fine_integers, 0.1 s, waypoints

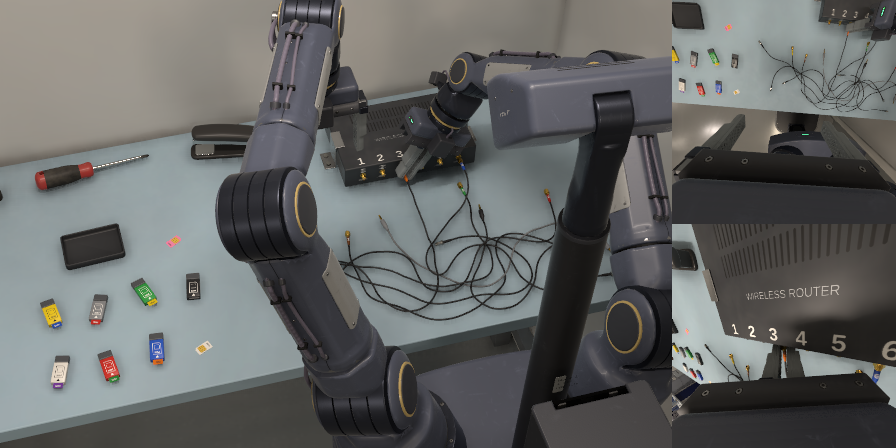R 604 -22 35, 0 50 -87, 0 -87 -50, 7. L 392 182 347, 0 0 -100, 0 -100 0, 110. Camera -686 410 1446, 64 -15 -75, -24 -97 -1
60432,-2151,3500,-26187,-30,-36,723,39230,18248,34713,31412,11,-31,11000

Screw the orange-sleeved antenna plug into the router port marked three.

60480,-2242,3491,-26348,-5,-22,23,39227,18346,34699,31418,7,-15,11000
